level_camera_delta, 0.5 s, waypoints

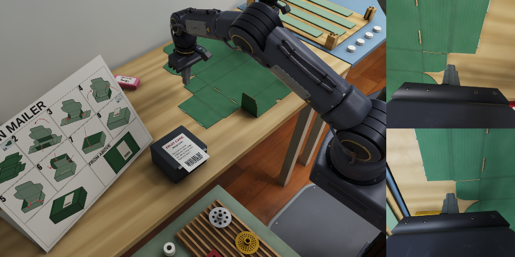R 272 754 1177, 0 100 0, -73 0 -68, 0. L -26 753 897, 0 100 0, -73 -1 -68, 0. Base. Camera 808, 0 74 67, 100 0 0

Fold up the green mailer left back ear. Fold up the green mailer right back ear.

R496540498500501501501 L498541502501501500500 B500500500
